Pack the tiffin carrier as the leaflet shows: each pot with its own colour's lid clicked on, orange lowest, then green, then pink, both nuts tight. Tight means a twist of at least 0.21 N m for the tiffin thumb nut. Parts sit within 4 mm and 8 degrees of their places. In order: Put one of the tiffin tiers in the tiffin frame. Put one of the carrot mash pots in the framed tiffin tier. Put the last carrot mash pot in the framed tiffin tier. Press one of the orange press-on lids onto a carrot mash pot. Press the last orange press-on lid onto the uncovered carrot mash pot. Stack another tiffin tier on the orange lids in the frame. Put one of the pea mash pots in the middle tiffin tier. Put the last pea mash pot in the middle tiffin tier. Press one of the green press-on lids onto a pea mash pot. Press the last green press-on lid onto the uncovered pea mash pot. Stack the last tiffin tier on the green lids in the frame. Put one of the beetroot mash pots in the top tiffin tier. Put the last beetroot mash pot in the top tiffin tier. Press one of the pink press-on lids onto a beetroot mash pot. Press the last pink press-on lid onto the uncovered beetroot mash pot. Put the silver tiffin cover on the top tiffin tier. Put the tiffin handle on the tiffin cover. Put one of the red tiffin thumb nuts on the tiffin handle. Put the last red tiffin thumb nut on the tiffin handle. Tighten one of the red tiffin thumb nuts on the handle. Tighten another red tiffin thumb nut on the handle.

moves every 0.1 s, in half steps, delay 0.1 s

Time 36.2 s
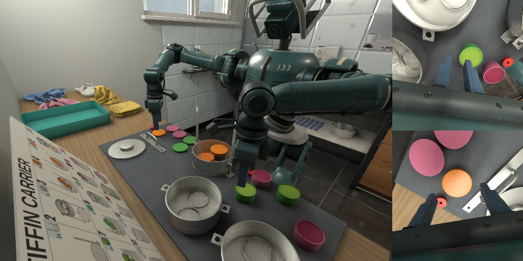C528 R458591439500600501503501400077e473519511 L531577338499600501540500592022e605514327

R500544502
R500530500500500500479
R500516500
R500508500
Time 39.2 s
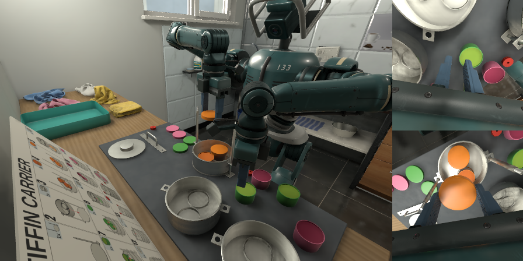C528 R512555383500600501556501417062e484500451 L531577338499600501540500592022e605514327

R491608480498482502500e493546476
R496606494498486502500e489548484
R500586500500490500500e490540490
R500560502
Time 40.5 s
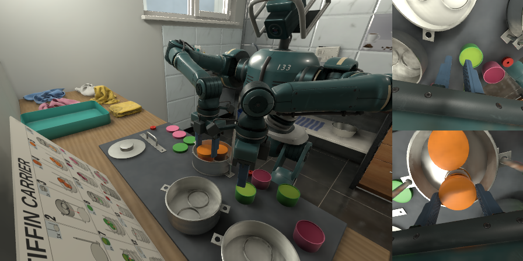C528 R510585379499600501567501425062e482513446 L531577338499600501540500592022e605514327

R500524500
R500522500
R500520500
R500518500
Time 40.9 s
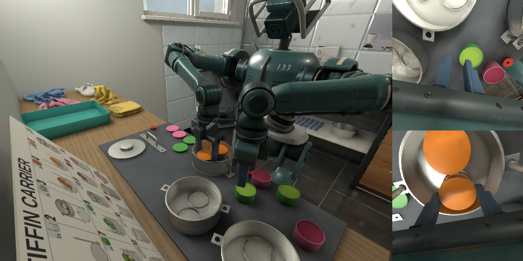C528 R510590379499600501567501425062e482515446 L531577338499600501540500592022e605514327

R500514500
R500514500
hold
hold
R500508500500500500514
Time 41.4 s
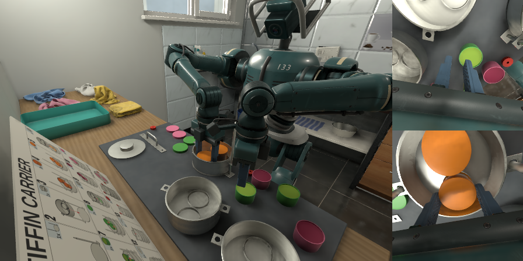C528 R510590379499600501566501425062e482516446 L531577338499600500540500592022e605514327

R500502500500500500509
hold
R500490500
R500466500
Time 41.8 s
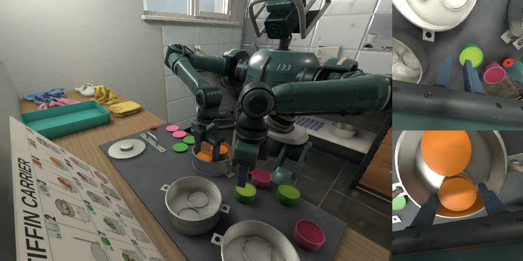C528 R510590379499600501566501425071e482516446 L531577338499600501540500592022e605514327

R500438500500502500506
R500410500500508500500
R500394500500514500500e511444516
R500388500500514500500e515444513
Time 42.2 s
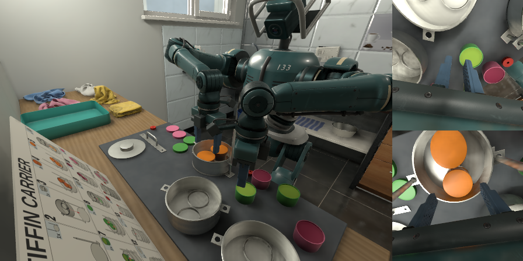C528 R510573379499600501562501422077e483507448 L531577338499600501540500592022e605514327

R500386504500516500500e517444515
R503394520502518500500e511448526
R508406540500522500500e506450538 L496500502
R515448569500522500500e490464560 L473500515
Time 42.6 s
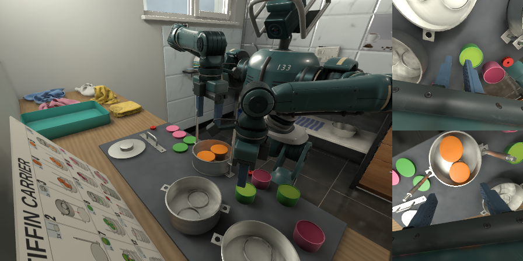C528 R511550383499600501551501414077e485496454 L531577338499600501540500592022e605514327

R518492593500522500500e477482575 L443500528e441492518
R516528601502520498500e471496577 L418500539
R512548602500516498500 L408500546
R498560596500516500500 L418502541
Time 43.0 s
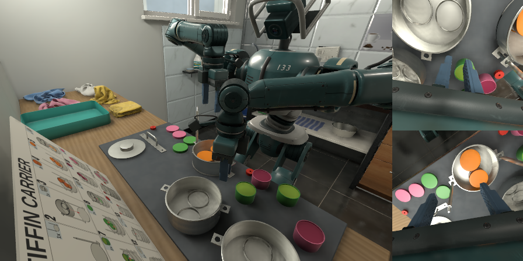C528 R515553404500600500539500408077e480494470 L516577345500600501540499592022e589513333

R480562591502516500500 L435500533
R457562580502516498500 L463500518
R439560569500516498500e477540585 L486500507
R426556559500516500500
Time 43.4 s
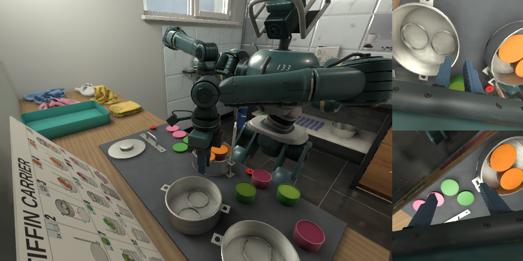C528 R507566421500600500527500404077e474502488 L507577350500600501540499592022e581514337

R418554553502514502500
R414556550502514500500
R420558545500514500500
R445560532500512502500
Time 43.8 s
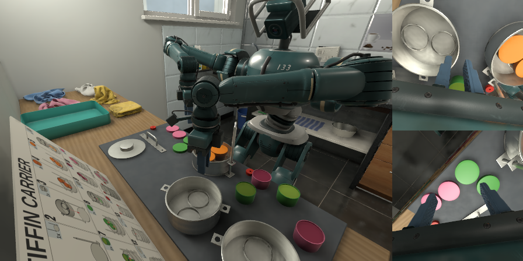C528 R489578432501600500517500401077e472512504 L507577350499600501540500592022e581514337

R471556519500510502500e499524518
R488536506e500506502
R496512500500502500500
hold
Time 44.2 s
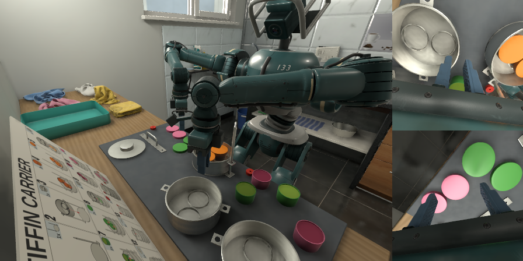C528 R485586434500600500512500401077e472515506 L507577350499600501540500592022e581514337

hold
R500500500 L502520500498500500500
L504540500
L504556500
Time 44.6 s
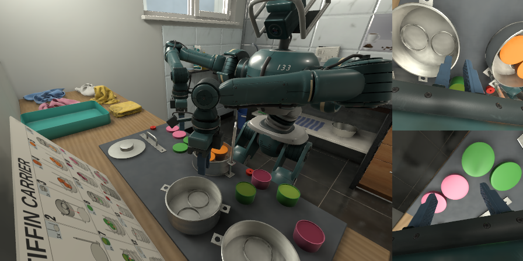C528 R485586434500600500512500401077e472515506 L507581350499600500540500592022e581516337

L502556500
L500548502
L500534500500502502478
L500520500
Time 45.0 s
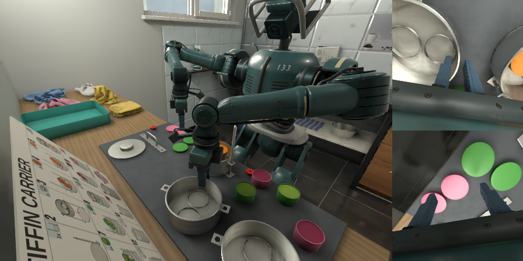C528 R485586434500600500512500401077e472515506 L507591350499600500540500592018e580521336

L500508500500500500500
hold
hold
L500470500500504500500
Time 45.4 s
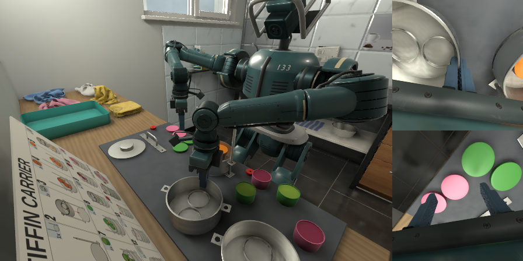C528 R485586434500600500512500401077e472515506 L507592350499600500540500592003e580521336

L500436500500506500500
L498402500500510500500
L500392500500512500500
L500386502498514500500e508444512
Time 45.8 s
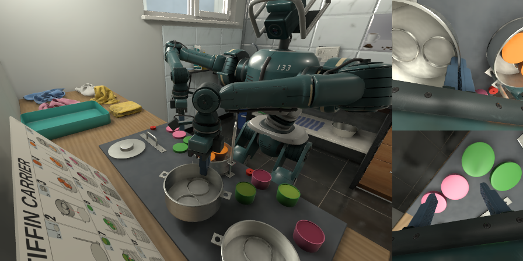C528 R485586434500600500512500401077e472515506 L507574350499600501546500589003e582514337

L504386508498514500500e507442516
L509388524500516500500
L518398539500516500500
L528414559500516500500
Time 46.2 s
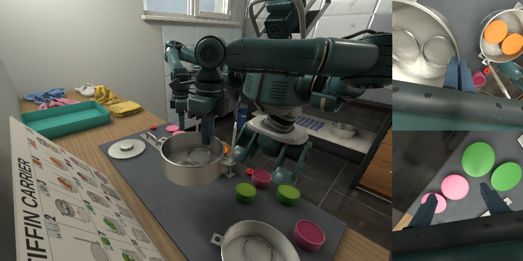C528 R485586434500600500512500401077e472515506 L510551355499600500556500583003e584503340

L535430577500516500500
L542450588500516500500
L544462596500514500500
L546470600500514500500e509466516
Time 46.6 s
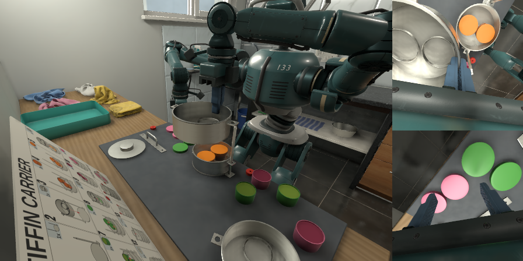C528 R485586434500600500512500401077e472515506 L518540372499600500565501576003e587495342

L546474602500514500500e503466522
L546482600500514500500e499470522
L544496594500514500500
L529530563500510500500
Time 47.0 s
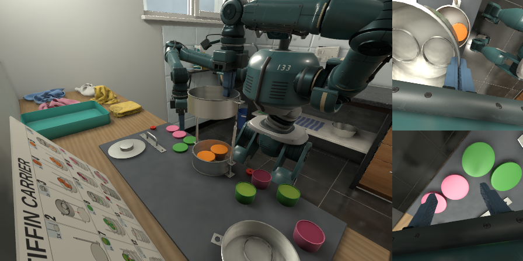C528 R485586434500600500512500401077e472515506 L528536393499600500572501569003e587489346

L513566527500508500500
L502578506
L500564500
L500536500
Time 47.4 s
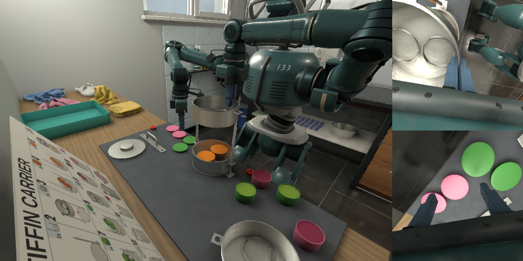C528 R485586434500600500512500401077e472515506 L530550397499600500575501566003e584494344

L500512500500500500500
hold
hold
L500502500500502500500
L500506498500504500500
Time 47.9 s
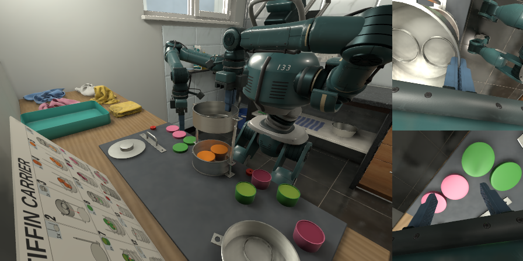C528 R485586434500600500512500401077e472515506 L530552397500600500575500566003e584495344

L502510498500504502500
L502512500500504502500
L500514500
L498514500
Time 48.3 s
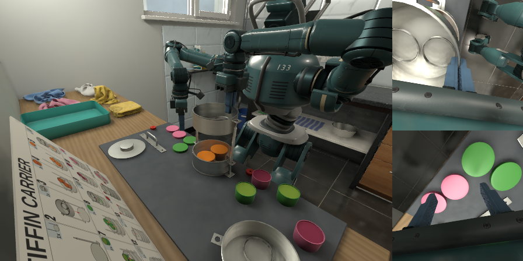C528 R485586434500600500512500401077e472515506 L530554397499600500577500564003e584496343

L500510500
hold
hold
hold
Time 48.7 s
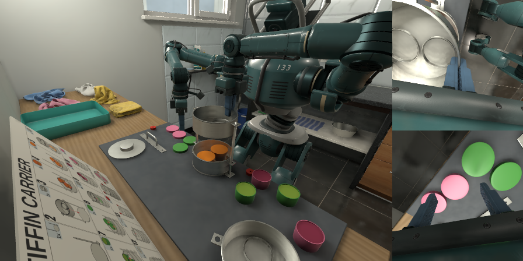C528 R485586434500600500512500401077e472515506 L530556397499600501577500564003e583497343

L500504500
L500510500
L500518500
L500524502
L500546502e490512500
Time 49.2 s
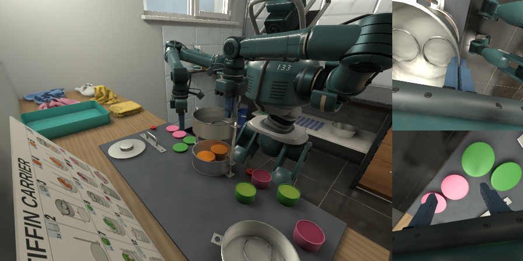C528 R485586434500600500512500401077e472515506 L530559397499600500577500564003e582499343

L500566500e486520499
L500574500e484528497
L500568500
L500552500
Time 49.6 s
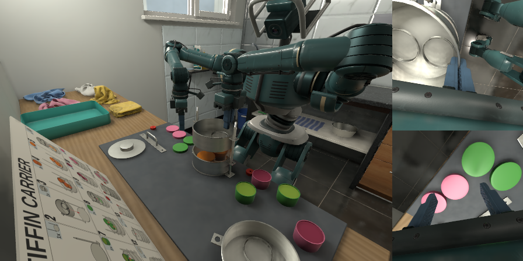C528 R485586434500600500512500401077e472515506 L530572397499600501577500564003e579504342

L502532500
L502514500
hold
hold
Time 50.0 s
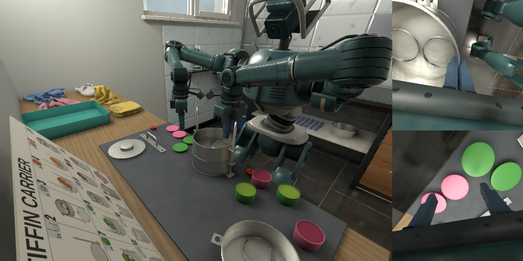C528 R485586434500600500512500401077e472515506 L530578397499600500577501564003e579506341

L500502500500500498515
L500500500500500500513
L498500500500500500500
L500494500
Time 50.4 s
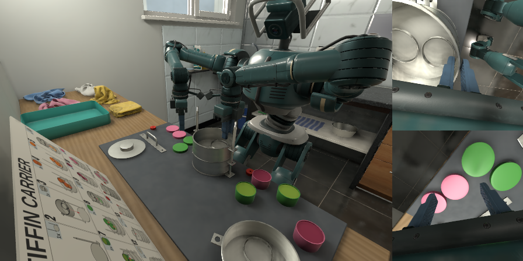C528 R485586434500600500512500401077e472515506 L530578397499600500577500564016e579506342

L500468500
L500444496500504500540
L501446482500516500540
L505464466500530500540
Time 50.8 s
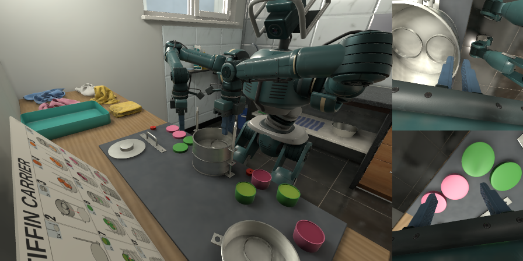C528 R485586434500600500512500401077e472515506 L530571396499600500578500562021e581503341

L508480450500538500540
L510492440500540500536
L509496436500540500500
L509496432500540500500
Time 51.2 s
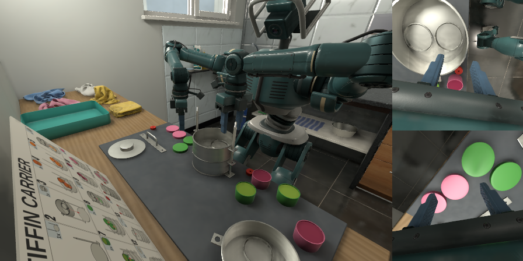C528 R485586434500600500512500401077e472515506 L532567385499600501592501539057e590506335

L509496434498538500500e543510478
L509496434498540500500e539508482
L509496436500540498500
L509498434500540498500
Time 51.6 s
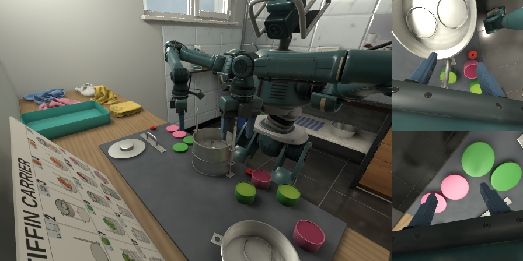C528 R485586434500600500512500401077e472515506 L533566371499600500599501510070e598509331

L509500436500538500500
L508502442500538500500
L508508446498540500500
L506514450498540500500
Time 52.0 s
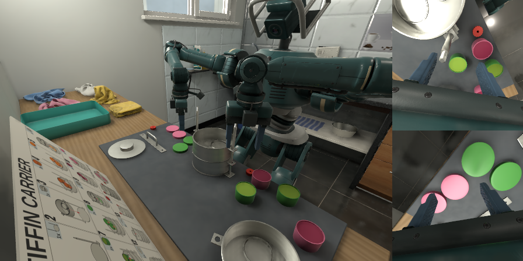C528 R485586434500600500512500401077e472515506 L535566358500600501598500482070e605512328

L506520456500540500500
L505526464500540500500
L505532470500538500500
L503538474500538500500
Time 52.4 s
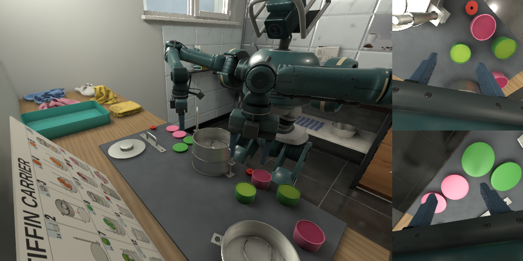C528 R485586434500600500512500401077e472515506 L536571349499600500589501454070e608517326

L503546480500540500500e506518496
L503550486498538500500
L502546492498532500500
L500538496500526500500
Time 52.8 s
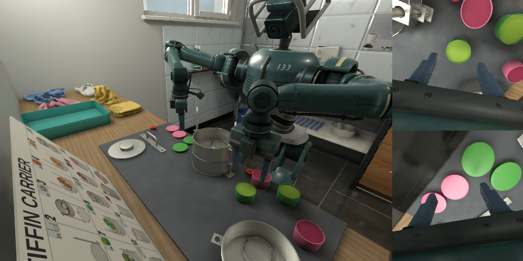C528 R485586434500600500512500401077e472515506 L537580345500600500573500432070e609521325

L500522500
L500508500500504500500
hold
hold
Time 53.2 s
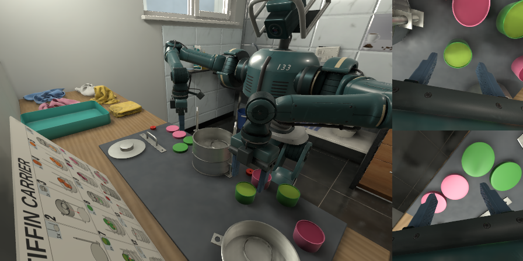C528 R485586434500600500512500401077e472515506 L537584345500600500567500425070e609523325

L500522500
L502544500
L502550500
L500538500500500502478
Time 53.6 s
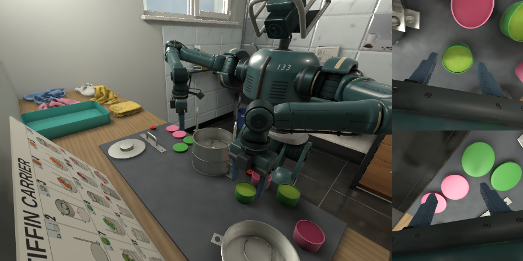C528 R485586434500600500512500401077e472515506 L537591345500600500567500426070e609526325

L500522500
L500508500
L500502500
hold
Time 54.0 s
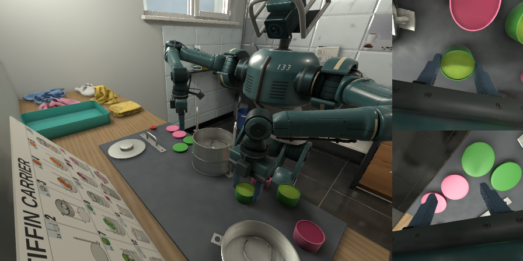C528 R485586434500600500512500401077e472515506 L537594345499600500567501426056e609527325

hold
hold
L500502500500500500490
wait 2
L500472500
L500440500
L498410500e506456504
L498396500
